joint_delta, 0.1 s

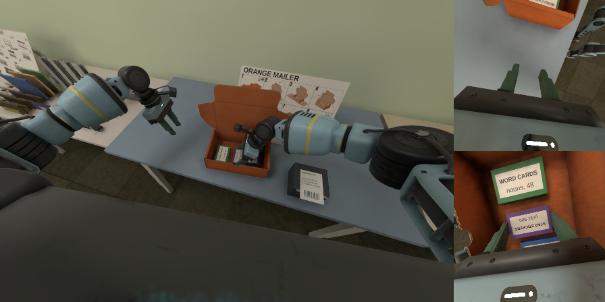R joints 102 12 -110 71 101 -45 -35, 536 23 782, 1 41 -91, 100 -2 0, 79. L joints 84 50 -60 85 89 -86 -62, 547 294 897, -1 -34 -94, -100 2 0, 40. Torso joints 439. Base. Head 10 55. Camera 167 13 1340, 57 10 -82, 18 -98 0

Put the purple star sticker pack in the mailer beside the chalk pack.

R501501499501499500502515 B500500500
